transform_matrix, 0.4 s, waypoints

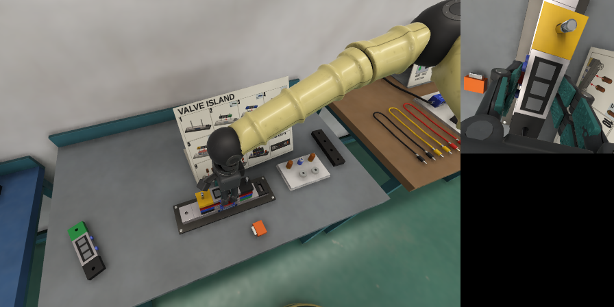R 679 -254 946, 1 0 -100, 79 -61 0, 51. Base. Camera 527 -21 1544, 30 -49 -82, -85 -53 2
matrix: 0.607 0.795 0.007 0.679 0.795 -0.607 0.002 -0.254 0.006 0.004 -1.000 0.946; gripper: 0.051
base: 0.000 0.000 0.000

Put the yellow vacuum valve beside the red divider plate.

matrix: 0.608 0.794 0.007 0.680 0.794 -0.608 0.002 -0.254 0.006 0.004 -1.000 0.932; gripper: 0.041
